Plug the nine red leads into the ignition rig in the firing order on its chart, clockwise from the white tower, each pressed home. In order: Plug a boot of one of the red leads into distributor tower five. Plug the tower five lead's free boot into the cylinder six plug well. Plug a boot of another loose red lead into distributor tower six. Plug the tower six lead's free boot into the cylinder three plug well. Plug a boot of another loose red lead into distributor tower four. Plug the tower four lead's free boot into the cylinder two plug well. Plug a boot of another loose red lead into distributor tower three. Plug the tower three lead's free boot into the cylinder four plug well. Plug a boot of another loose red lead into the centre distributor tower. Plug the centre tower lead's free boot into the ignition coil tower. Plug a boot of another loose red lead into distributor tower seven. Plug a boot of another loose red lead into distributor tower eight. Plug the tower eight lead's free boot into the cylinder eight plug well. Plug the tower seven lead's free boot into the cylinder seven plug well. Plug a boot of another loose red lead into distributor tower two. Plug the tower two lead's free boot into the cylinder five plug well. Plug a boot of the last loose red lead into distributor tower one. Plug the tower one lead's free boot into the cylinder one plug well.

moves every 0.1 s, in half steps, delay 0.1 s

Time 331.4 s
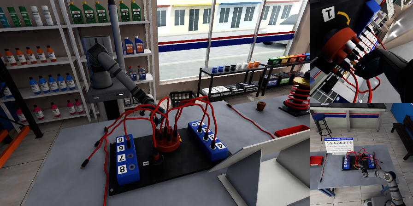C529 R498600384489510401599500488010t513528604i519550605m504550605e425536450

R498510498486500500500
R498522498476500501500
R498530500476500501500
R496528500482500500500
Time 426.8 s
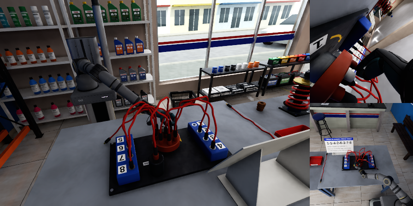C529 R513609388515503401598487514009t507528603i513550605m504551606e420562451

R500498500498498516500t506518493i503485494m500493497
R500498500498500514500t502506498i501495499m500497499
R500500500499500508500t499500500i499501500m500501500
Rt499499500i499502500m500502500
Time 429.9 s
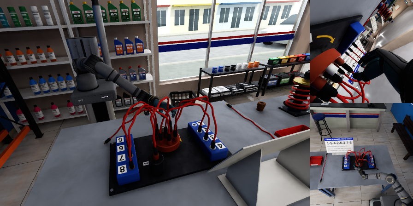C529 R513603395515508401599498515028t512519605i518560605m503560606e417550449

R501516468
R500506480
hold
hold
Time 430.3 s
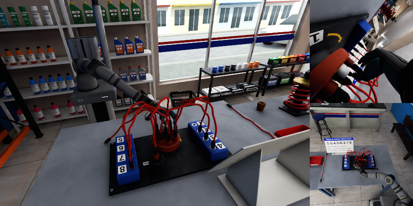C529 R513607389515510402599499514028t512519605i518560605m503560606e418555449

hold
Rt501504500i500498500m500496500
Rt501506500i500496500m500494500
Ri500496500
Rt500505500i500496500m500494500
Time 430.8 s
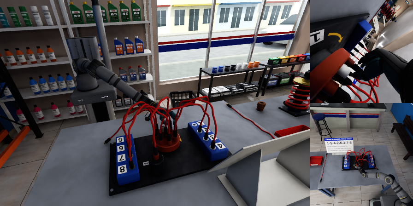C529 R513607389515510402599499515023t513522605i518558605m504557606e418556449

Rt500504500i500496500m500494500
Rt500505500i500496500m500494500
Rt500500499i500496500m500499499
Rt500500499i500495500
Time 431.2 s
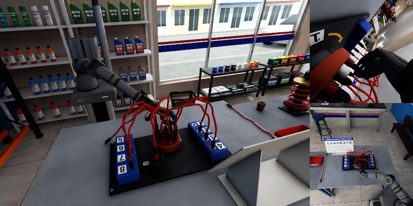C529 R513607389515510402599499515014t513525605i518553605m503551606e418556449

Ri500495500
Rt500504499i500498499m500498499
Rt501514496i499494497m500495498
Rt502522493i499489495m500493497
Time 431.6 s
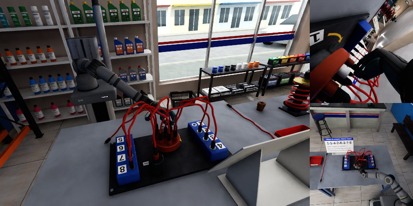C529 R514607389515510402599499515013t513525604i518550606m503551605e418556449

Rt502523492i499487495m500492497
hold
Rt502521492i499487495
Rm501492496
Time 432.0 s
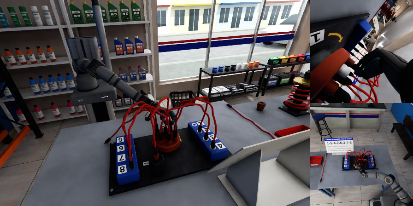C529 R513607389515510402599499515010t513528604i517550605m503550605e418555449

hold
hold
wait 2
R500496498
hold
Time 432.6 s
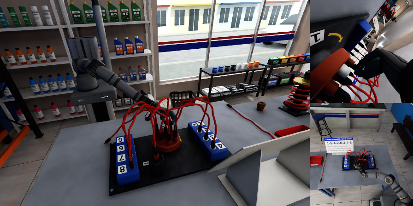C529 R513607389515510402599499515010t513527604i516550605m503550605e418555449

hold
hold
R498498496501500492500t503524490i500486494m500491496
R496498496504500486500t503525488i500485493
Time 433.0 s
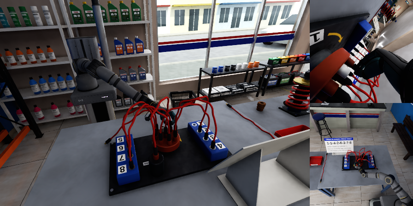C529 R513607389515510402599499514010t513527604i516549605m503550605e418556449

R497502494504500482500t503526488i500484493
R495506493504498482500m501490495
R495510493504500484500
R495514491
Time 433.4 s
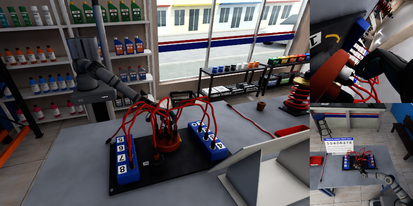C529 R513608388516510402598490515009t510528604i515549604m503550605e418558449

R495518493m501489495
R492520495
R494520497t508525489m501488494
R496518500
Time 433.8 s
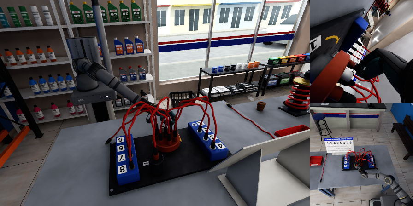C529 R513608388516510402598485515009t508529603i515550605m503551605e418560449

R498516500502500504500
R500516498501500508500t510524490
R500516498501500512500
R500514496501500512500
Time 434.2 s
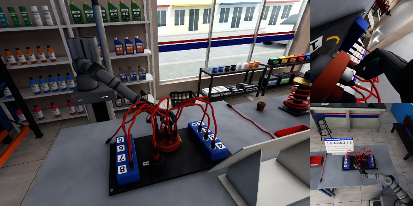C529 R513609389516509402598487515009t508529603i514550605m503551605e418560449

R498512496501500510500
hold
hold
hold
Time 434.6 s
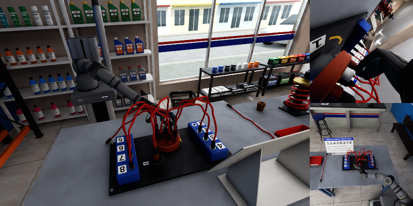C529 R513609388515510402599492515009t510528604i515549605m504551605e419559449

R498502496501500508500
R500498496500500516500t507519493i502487495m500491497
R500496496t502507498i501496499m500497499
Rt499500500i499501500m500501500
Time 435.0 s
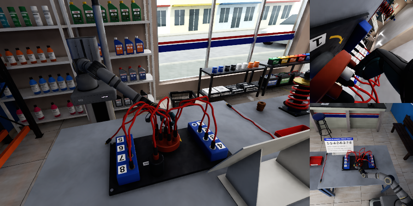C529 R514609388515510402599497515009t511528604i515549605m503550605e419557450

R498500496500500502500t498500500i499502500m500502500
Rt499499500i499502500m500503500
Rt499499499i499502500m500503500
Rt500495499i500506500m500506500
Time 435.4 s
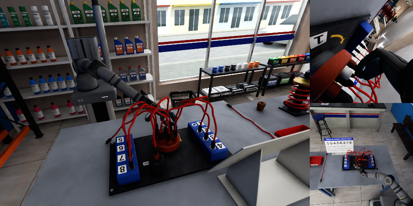C529 R514609388514510402599500515015t510525604i514552605m503552605e419556450

Rt501493500i501507500m500506500
Rt502494500i502506500m500505500
Rt502497500i503503500
R498496504t502500500
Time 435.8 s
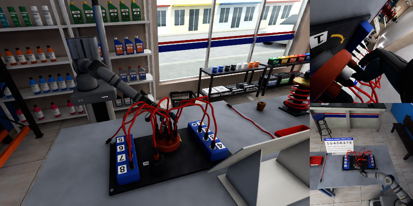C529 R514609388514510402599500515027t511519604i516559605m503559605e419556450

R495486524e492484495
R491472543
R488452557
R490436559
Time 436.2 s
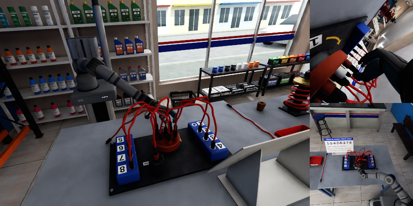C529 R513606393515511402599500515028t513519604i517559605m503559605e418553449

R490434551
R492440539
R493460523
hold
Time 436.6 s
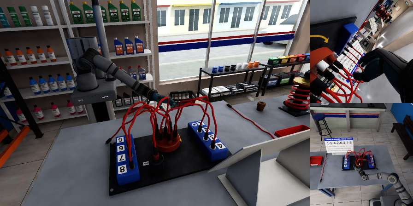C529 R511594402515511402599500515027t513519604i517559605m503559605e415541451

hold
hold
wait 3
R478502522505494507500e479478494
R455506545511488513500e460454494
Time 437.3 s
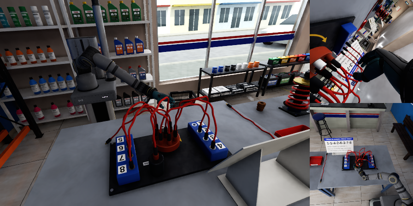C529 R511593403515511402599500515027t513519604i517559605m503559605e415539451

R429508565516482522500e444430500
R418512572519480526500e437422509
R410512567521478528500
R409512557523478529500
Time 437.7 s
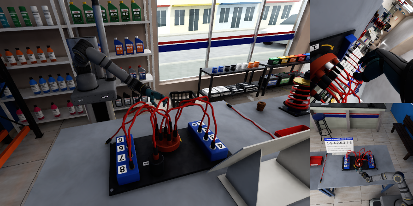C529 R501595413522521405596510525027t513519604i517559605m503559605e406529451

R411512543523478529500
R412514531523476531500
R414514517523476531500
R413514503523476531500
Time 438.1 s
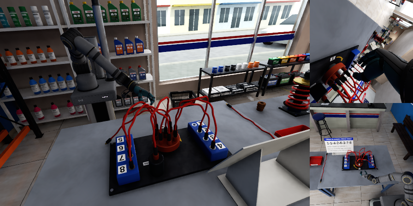C529 R485598423531538413588522541027t513519604i517559605m503559605e393516456

R415514485523478531500
R417514471523476531500
R418514457523476531500
R419516447523476529500
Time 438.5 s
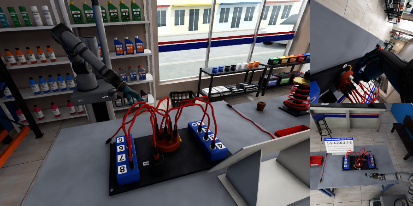C529 R470602422534556424576531557027t513519604i517559605m503559605e381511457

R422518437523478529500e455528471
R427522432523476529500
R431526428523476529500
R434530426521476528500
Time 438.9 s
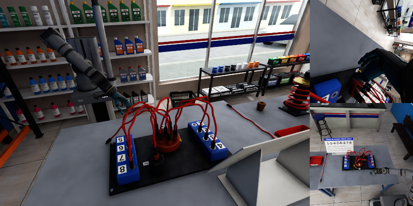C529 R456606412532572439560535572027t513519604i517559605m503559605e371516452

R440532423519478528500
R448534426519480526500
R457532433516484524500
R468528446512488517500
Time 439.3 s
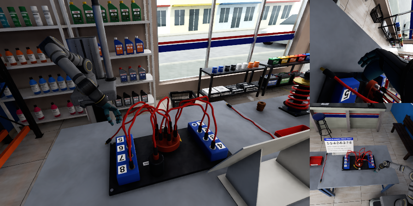C529 R444612398526585454542533585027t513519604i517559605m503559605e372526444

R481516468507492511500
R491506487
R496500498
hold
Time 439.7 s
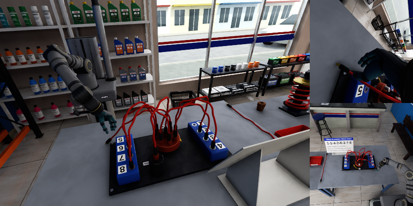C529 R440616391522589461534531589027t513519604i517559605m503559605e376534439

hold
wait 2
R490516495500504498500
R483534492498508496500
R481548488499510494500
